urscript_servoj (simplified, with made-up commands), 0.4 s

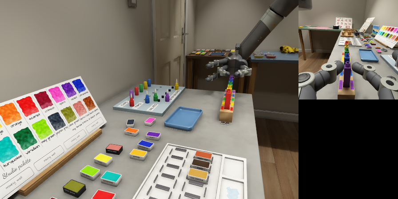R joints 37 82 30 81 -24 117 -96, 445 61 105, -60 79 -5, 80 61 0, 15, tips 0 -21 174, 30 95 176, 0 17 176, -30 94 176. Torso joints 829. Base. Camera -135 738 302, 84 -42 -34, -46 -89 -4
servoj([0.6492, 1.4337, 0.5161, 1.4055, -0.4129, 2.0496, -1.6840])
rq_move(230)
set_thumb([0.000, -0.021, 0.174])
set_index([0.030, 0.095, 0.176])
set_middle([0.000, 0.017, 0.176])
set_ring([-0.030, 0.094, 0.176])
set_torso([0.829])
set_base([0.000, 0.000, 0.0000])

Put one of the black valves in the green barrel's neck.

servoj([0.6560, 1.4232, 0.5217, 1.3991, -0.4286, 2.0781, -1.6908])
rq_move(216)
set_thumb([0.000, -0.024, 0.175])
set_index([0.030, 0.119, 0.161])
set_middle([0.000, 0.022, 0.177])
set_ring([-0.030, 0.119, 0.162])
set_base([0.000, 0.000, -0.0003])
